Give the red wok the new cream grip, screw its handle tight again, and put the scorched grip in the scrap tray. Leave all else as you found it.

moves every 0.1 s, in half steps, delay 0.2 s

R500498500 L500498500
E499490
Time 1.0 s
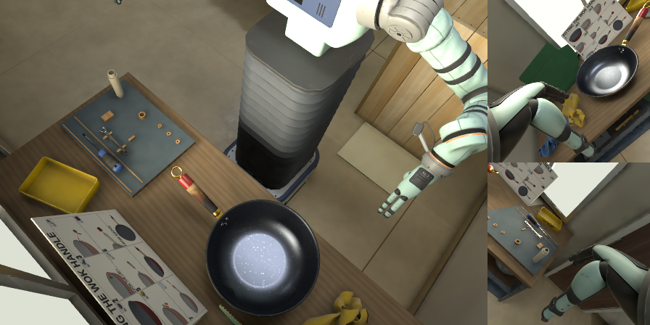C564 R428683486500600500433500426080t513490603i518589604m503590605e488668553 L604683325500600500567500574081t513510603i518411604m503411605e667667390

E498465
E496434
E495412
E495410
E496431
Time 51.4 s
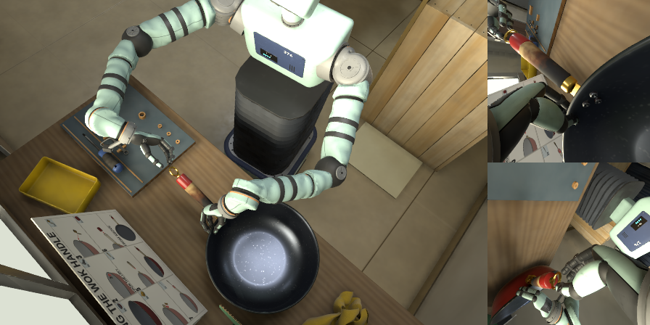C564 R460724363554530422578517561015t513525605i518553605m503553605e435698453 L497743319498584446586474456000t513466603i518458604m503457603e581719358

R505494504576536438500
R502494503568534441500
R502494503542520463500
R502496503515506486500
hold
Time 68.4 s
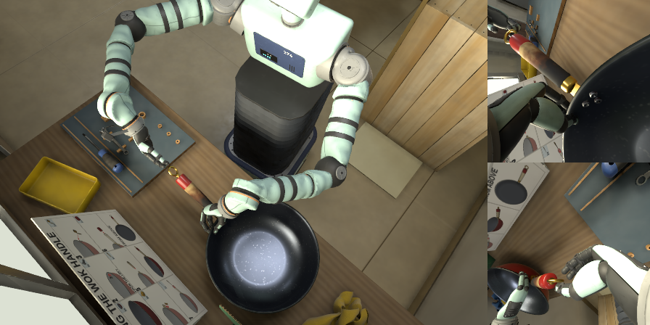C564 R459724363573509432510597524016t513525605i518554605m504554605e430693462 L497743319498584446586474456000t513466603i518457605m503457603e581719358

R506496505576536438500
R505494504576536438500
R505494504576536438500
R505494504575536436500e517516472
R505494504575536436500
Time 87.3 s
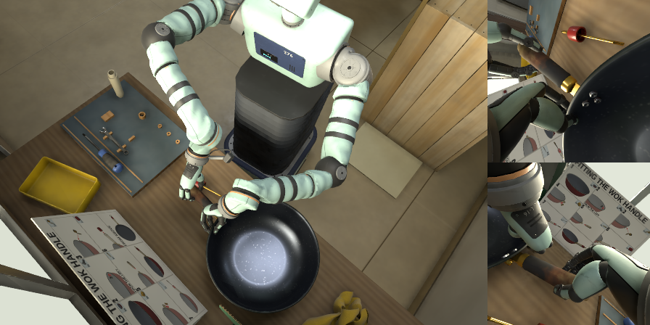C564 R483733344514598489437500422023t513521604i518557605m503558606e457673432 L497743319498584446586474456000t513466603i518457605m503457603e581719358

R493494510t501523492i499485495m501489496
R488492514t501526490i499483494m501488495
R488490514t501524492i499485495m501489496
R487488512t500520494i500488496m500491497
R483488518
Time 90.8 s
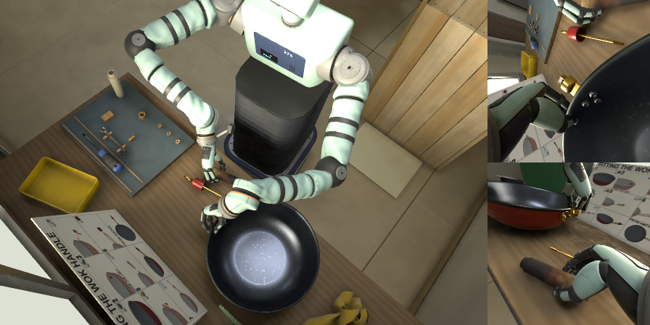C564 R500758370547586480461500408028t512518605i518559605m503559606e437698449 L497743319498584446586474456000t513466603i518457605m503457603e581719358

Rt500494499i500506500m501506499
Rt500497500
hold
hold
hold
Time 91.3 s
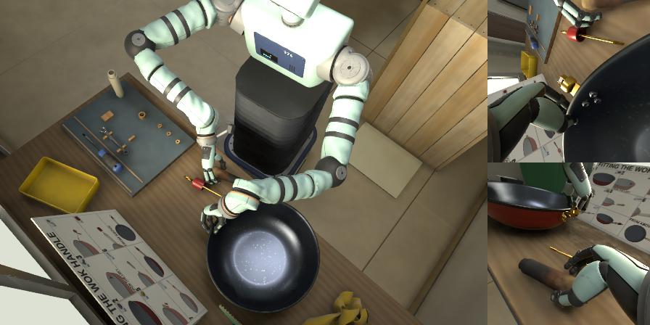C564 R500758370547586480461500408042t512511604i518566605m503567605e437698449 L497743319498584446586474456000t513466603i518457605m503457603e581719358

hold
R500486503
R498472504t500499500i500502500m500502500
R490456510504504502500
R479448518509508506500m500501500
R463450531513514510500
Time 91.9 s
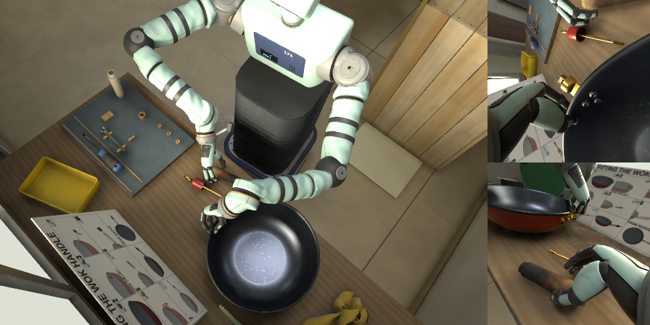C564 R499752370546586480459501409044t512511605i518567605m503568605e437694450 L497743319498584446586474456000t513466603i518457605m503457603e581719358

R447454540518518514500
R438456544522520516500
R437458545525522516500
R437460545525522516500
R437460545523522518500
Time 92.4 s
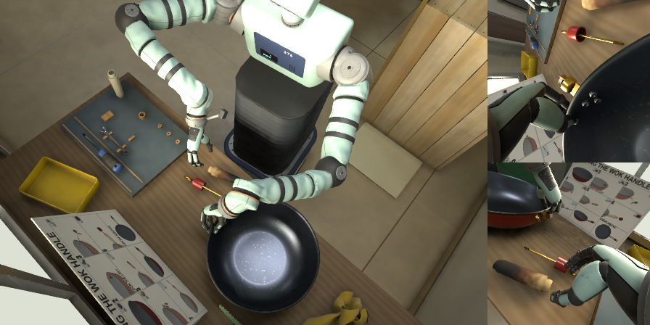C564 R484741380533594488444509418045t512511605i518568605m503568605e434676458 L497743319498584446586474456000t513466603i518457605m503457603e581719358

R437460545524522519500
R435460547526522518500
R437460545525522516500
R437460545525522516500
R434460545524520519500
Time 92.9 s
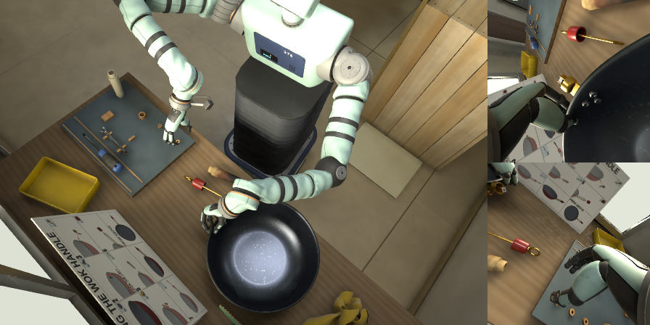C564 R466731393517598504427515434045t512511605i518568605m503568605e434663466 L497743319498584446586474456000t513466603i518457605m503457603e581719358

R434462545524522519500
R433470551523522518500
R431480555525522516500
R427492560525520516500
R425500564522520516500
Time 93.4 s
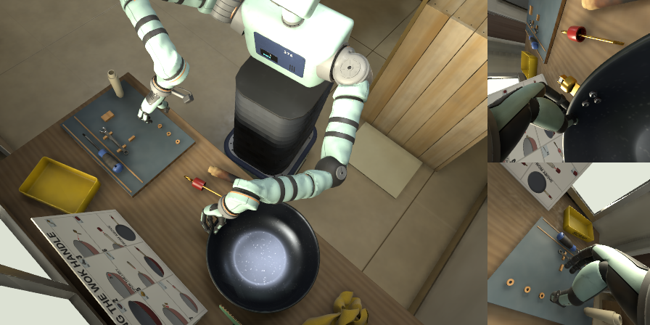C564 R447723406505597523413515454045t512511605i518568605m503568605e436655473 L497743319498584446586474456000t513466603i518457605m503457603e581719358

R422502566520520517500
R422502566523520518500
R424502565523520518500
R424504565522520516500
R427504565522520516500
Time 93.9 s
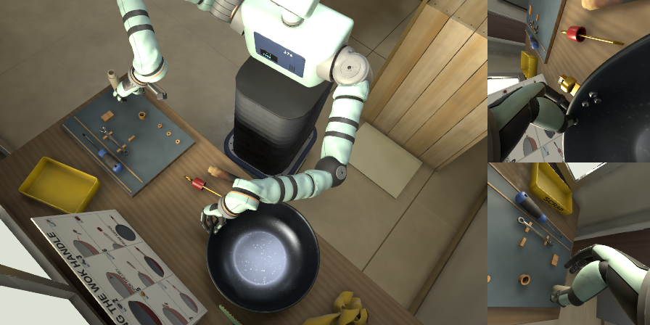C564 R426724423497591542404509473045t512511605i518568605m503568605e435654481 L497743319498584446586474456000t513466603i518457605m503457603e581719358

R429502561520518517500
R443500548515514514500
R462500533512510509500
R482500519
R496498508502502503500
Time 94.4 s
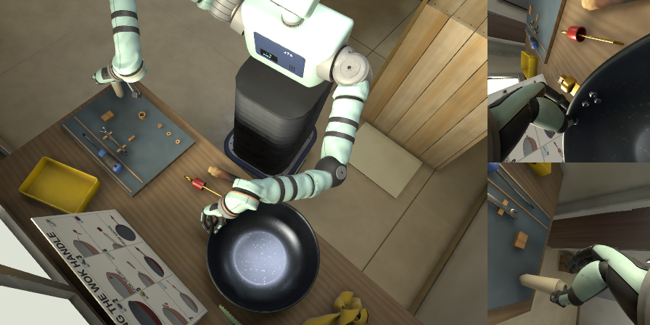C564 R409725437495583556401501489045t512511605i518568605m503568605e435654484 L497743319498584446586474456000t513466603i518457605m503457603e581719358

hold
hold
R502504506
R502514513
R501524522
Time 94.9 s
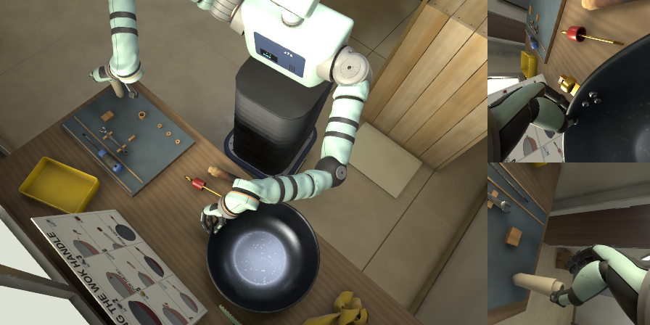C564 R408726438494582557401500490045t512511605i518568605m503568605e434654483 L497743319498584446586474456000t513466603i518457605m503457603e581719358

R499528526501498502500
R499528526
R500526523
R500518517
R501512512
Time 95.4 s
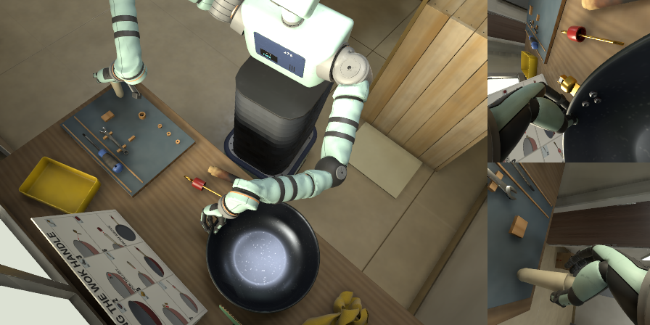C564 R408734444493582557401500489045t512511605i518568605m503568605e432658486 L497743319498584446586474456000t513466603i518457605m503457603e581719358

R500504507
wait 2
Rt500503500i500497500m500498500
Rt500506500i500495500m500495500
Ri500495500
Rt500505500i500495500m500495500
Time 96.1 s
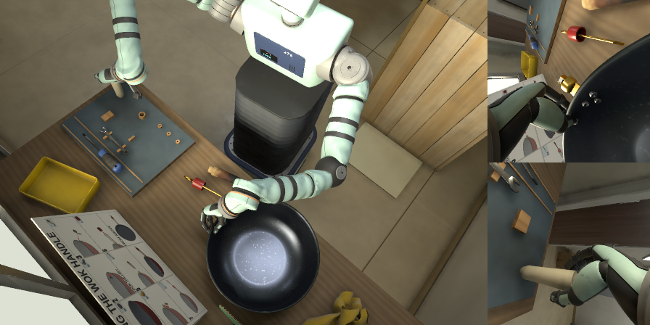C564 R407736445493582557401500489041t512513605i518566605m503566605e432659487 L497743319498584446586474456000t513466603i518457605m503457603e581719358

Rt500505500i500495500m500495500
Rt500505500i500495500
Rt500505500i500495500m500496500
Rt500505500i500495500m500496500
Rt500500499i500501500m500496500
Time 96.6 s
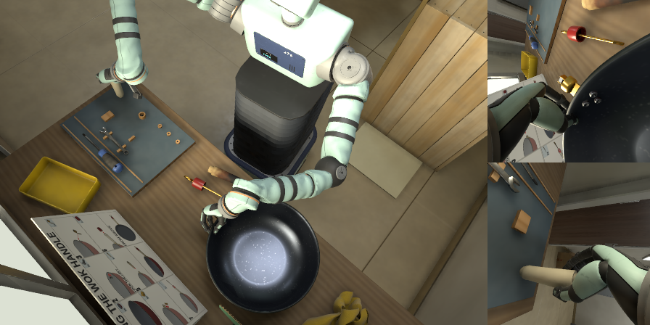C564 R407736445493582557401500489027t512519605i518559605m503559605e432659487 L497743319498584446586474456000t513466603i518457605m503457603e581719358

Rt500503499i500499500m500501500
Rt501510497i499494498m500499499
Rt501517496i499489498m500497499
Rt501515497i499490498m500495499
hold
Rt501513497i500489497m500495498
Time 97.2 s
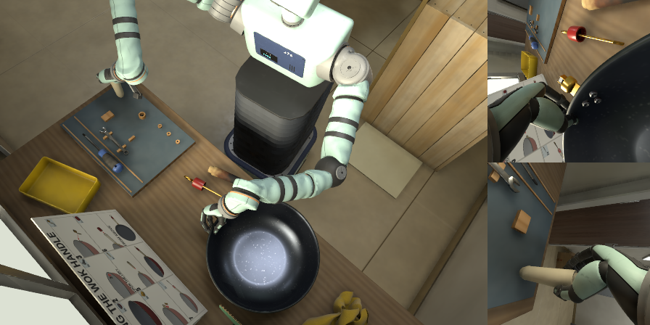C564 R407736445493582557401500489024t513522604i518559606m503558605e432659487 L497743319498584446586474456000t513466603i518457605m503457603e581719358

hold
hold
R501490502
R501482502
R502468503
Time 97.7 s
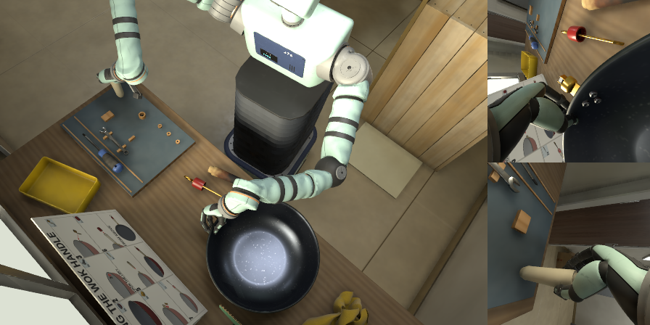C564 R407735445493582557401500489024t513521604i518558605m503558605e432658487 L497743319498584446586474456000t513466603i518457605m503457603e581719358

R504458502
R508448491496498498500
R517444480492496496500
R531458459484492492500t501515496
R546478438476486488500
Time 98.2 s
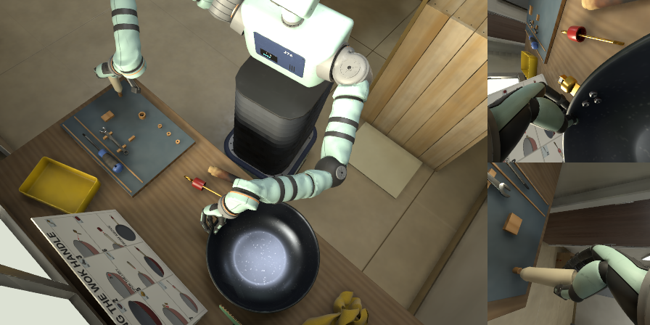C564 R409726444494583555401501488024t513521604i518558605m503558605e434654491 L497743319498584446586474456000t513466603i518457605m503457603e581719358

R553490427472484486500i499489497
R553496425471482484500t501517495i499488497m501495499
R555498423471482484500t501519494i499487496m501495498
R555498423469482486500
R555498423468482484500m500494498
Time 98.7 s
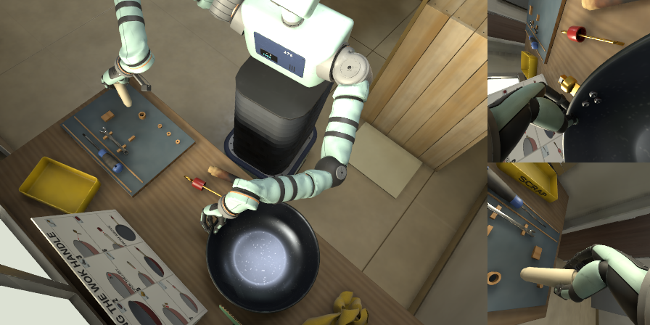C564 R421722425498594535404508473024t512522604i518558605m503558605e434655487 L497743319498584446586474456000t513466603i518457605m503457603e580719358

R555498423468482484500
R555498423468484484500
R555498423468484484500
R555498423470482483500
R555500423468482484500
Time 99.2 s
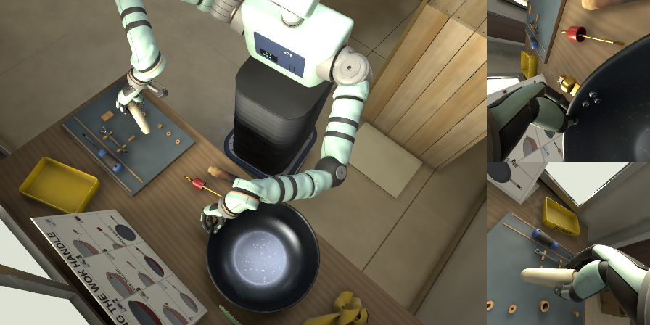C564 R437722402509599508411511456023t512522604i518558605m503558605e433658480 L497743319498584446586474456000t513466603i518457605m503457603e581719358

R552500423468482484500
R552500423468482484500
R555500423468482484500e500528460
R554500422468482484500
R554500422468482484500
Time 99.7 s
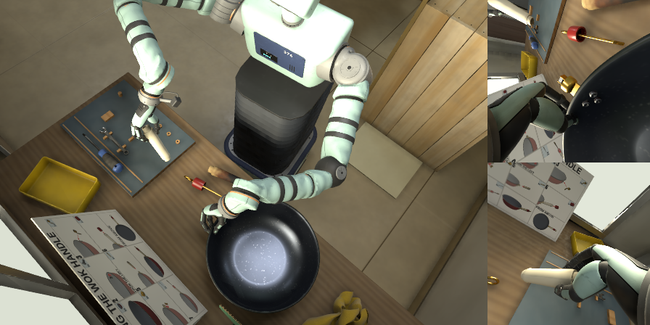C564 R451723380524596484422509438023t512522604i518558605m503558605e433665470 L497743319498584446586474456000t513466603i518457605m503457603e581719358

R553504425468482484500
R553508430470486483500
R550514437474488485500
R545524451479492486500
R541530464485498486500
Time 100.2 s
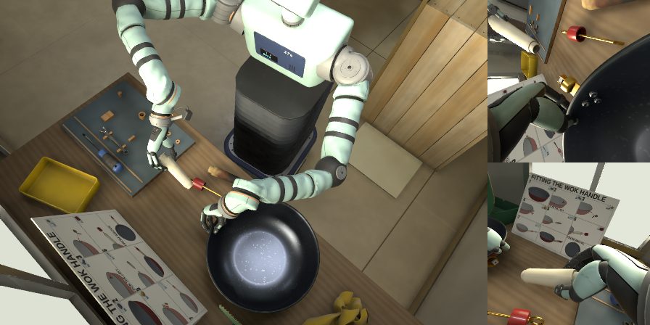C564 R466724359541584464433501426023t512522604i518558605m503558605e434676458 L497743319498584446586474456000t513466603i518457605m503457603e581719358

R532528476490500490500
R522520486492500493500
R511508494
hold
hold
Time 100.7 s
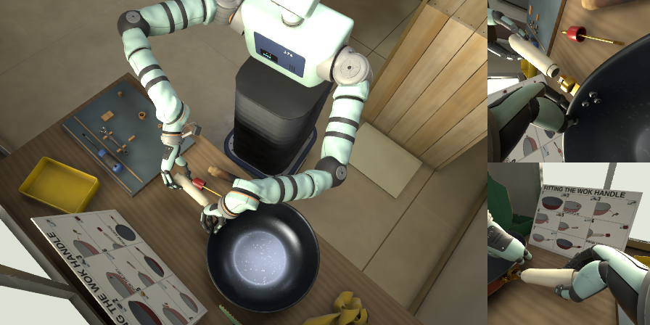C564 R475731350549576458435500424023t512522604i518558605m503558605e436685453 L497743319498584446586474456000t513466603i518457605m503457603e581719358

R504498502496500498500
R504500499495500496500
R504502499496500495500
R504502499498498497500
hold
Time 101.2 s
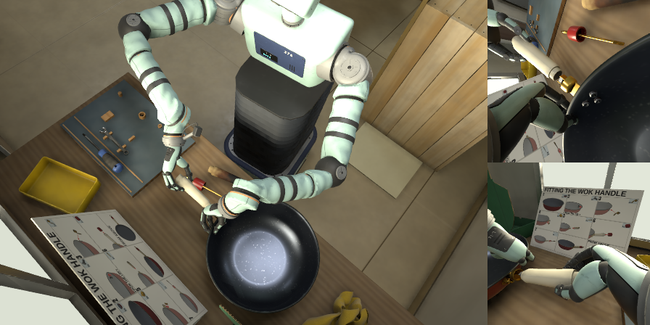C564 R476731350551574456435499424023t512522604i518558605m503558605e435687453 L497743319498584446586474456000t513466603i518457605m503457603e581719358

R502496503497500500500t503518495
R502496503
hold
hold
Lt506459468i497526483m502521483
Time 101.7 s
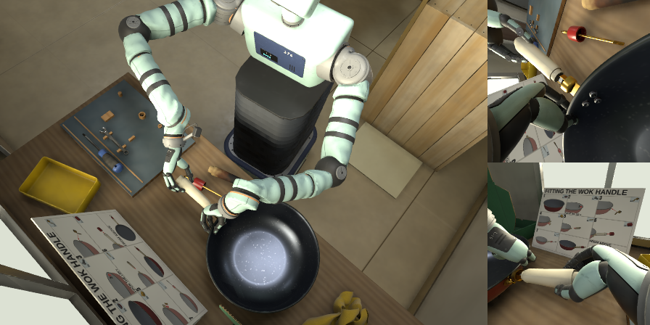C564 R476732349552573455435499424023t512522604i518558605m503557605e435688453 L497743319498584446586474456000t513466603i518457605m503457603e581719358

R504498502
R506498501
R506498498
R506500498
R507502500
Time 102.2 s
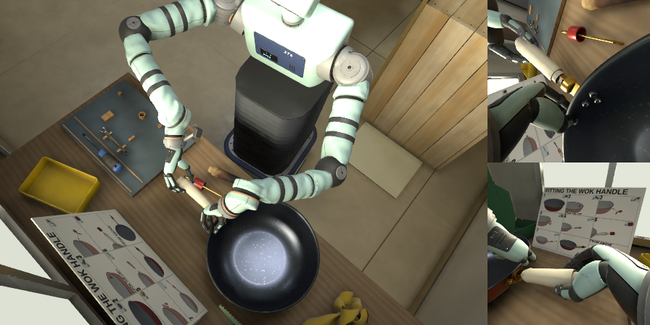C564 R477732349552573455435499424023t513522604i518558605m503557605e436688452 L497743319498584446586474456000t512466603i518457605m503457603e581719358

R507502500
R504500499500500500500
hold
R502498503
hold
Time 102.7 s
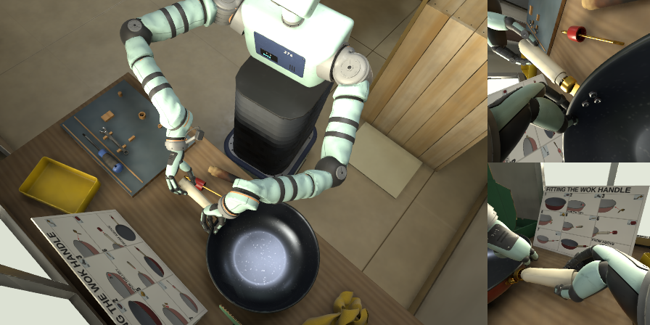C564 R478733348552573455435499424023t513522604i518558605m503557605e436689451 L497743319498584446586474456000t512466603i518457605m503457603e581719358

hold
R502498503
R504500502500498497500
R507502502
R507502500
R509500498t501518495
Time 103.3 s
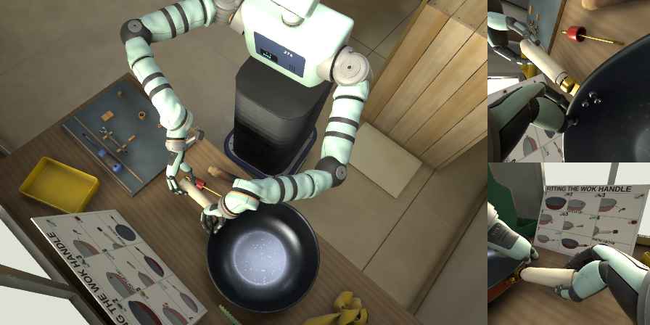C564 R478734348553572456436500423023t513522604i518558605m503557605e436690451 L497743319498584446586474456000t512466603i518457605m503457603e581719358

R506496498502500503500
R506490498505500506500
R506486498505500506500
R506488498505500506500
R506490498505500506500
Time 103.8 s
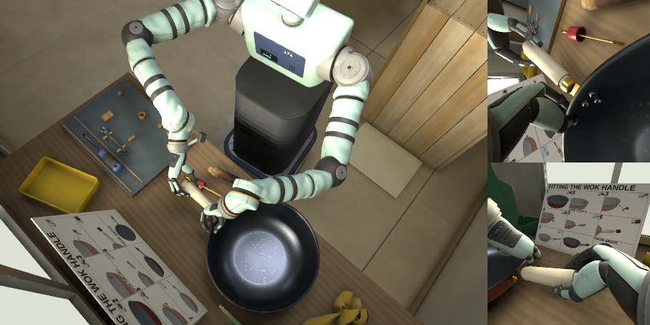C564 R480734347551574457436500423023t512522604i518558605m503557605e438687448 L497743319498584446586474456000t512466603i518457605m503457603e581719358

R506492498504500505500
R506494498
R507498500
R507500500
hold
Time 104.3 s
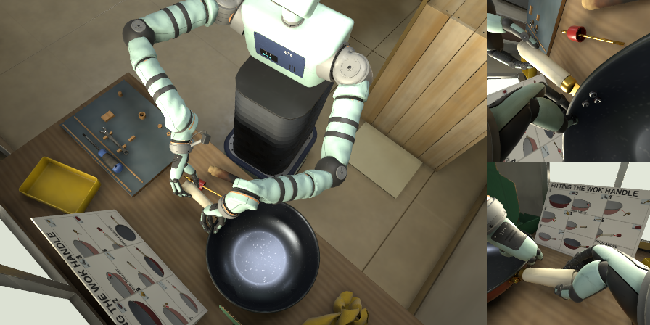C564 R481732346548578460436500423023t512522604i517558605m503557605e440685446 L497743319498584446586474456000t512466603i518457605m503457603e581719358

hold
R502498503
R499498506
R498498507
R498496507
hold
